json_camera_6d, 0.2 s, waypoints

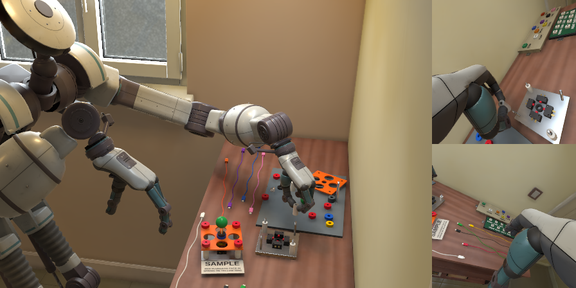R -177 162 1322, -1 89 45, 92 19 -35, 119, tips 21 -14 152, 30 130 154, 6 130 155. L 244 194 1741, 3 91 42, -66 -29 69, 2, tips 24 -41 133, 27 -72 135, 9 -56 78. Base. Camera 1059, 1 -89 -45
{"right": {"position": [-0.177, 0.162, 1.322], "rotation": [0.400, -0.408, 0.821, 0.917, 0.188, -0.353], "gripper": 0.119, "thumb": [0.021, -0.014, 0.152], "index": [0.030, 0.130, 0.154], "middle": [0.006, 0.130, 0.155]}, "left": {"position": [0.244, 0.194, 1.741], "rotation": [-0.753, 0.298, -0.586, -0.657, -0.294, 0.694], "gripper": 0.002, "thumb": [0.024, -0.041, 0.133], "index": [0.027, -0.072, 0.135], "middle": [0.009, -0.056, 0.078]}, "base": [0.000, 0.000, 0.000]}

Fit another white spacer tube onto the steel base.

{"right": {"position": [-0.177, 0.161, 1.322], "rotation": [0.400, -0.409, 0.821, 0.917, 0.187, -0.353], "gripper": 0.119, "thumb": [0.021, -0.014, 0.152], "index": [0.030, 0.130, 0.154], "middle": [0.006, 0.130, 0.155]}, "left": {"position": [0.246, 0.206, 1.743], "rotation": [-0.757, 0.294, -0.583, -0.652, -0.284, 0.703], "gripper": 0.000, "thumb": [0.024, -0.045, 0.131], "index": [0.027, -0.068, 0.134], "middle": [0.009, -0.056, 0.078]}, "base": [0.000, 0.000, 0.000]}
